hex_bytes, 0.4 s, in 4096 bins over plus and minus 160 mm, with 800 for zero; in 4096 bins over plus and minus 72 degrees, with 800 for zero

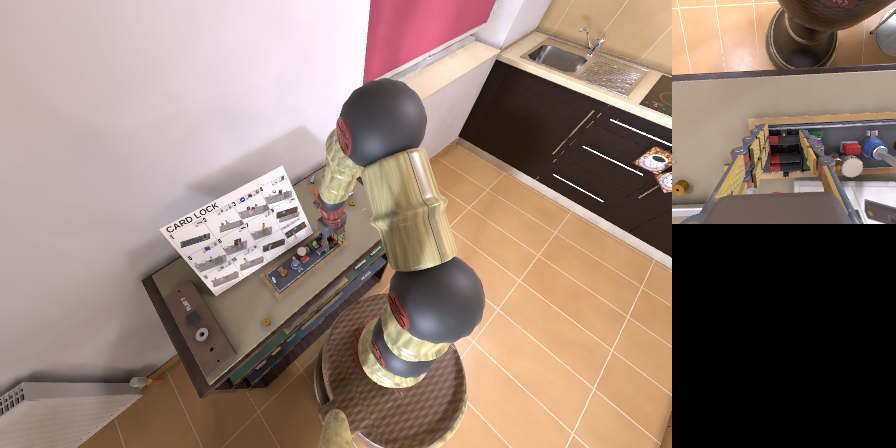R -12 851 457, 0 100 0, -75 0 -66, 49. Base. Camera 905, 0 84 54, 100 0 0

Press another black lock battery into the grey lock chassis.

807808806800800800826800800800
